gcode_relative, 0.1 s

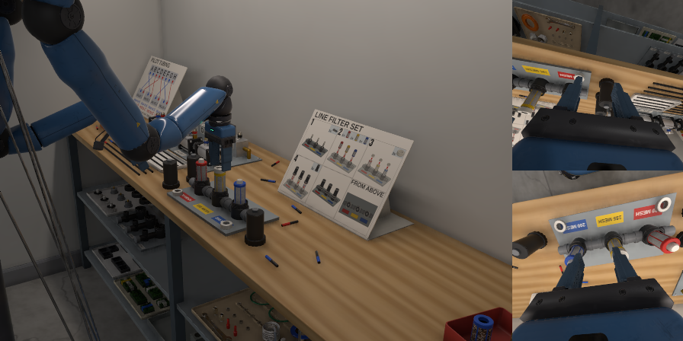R 558 -44 165, 0 1 -100, 0 100 1, 53. L 406 196 126, 40 0 -92, 0 100 0, 55. Base. Camera -237 -1327 711, 55 76 -35, 81 -58 0

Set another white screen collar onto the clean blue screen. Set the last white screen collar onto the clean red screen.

T1 G91 G1 X-4.7 Y-10.4 Z-5.5
T2 G91 G1 X14.2 Y-6.5 Z-10.6 A-0.1 B3.3 C0.0 S54.7
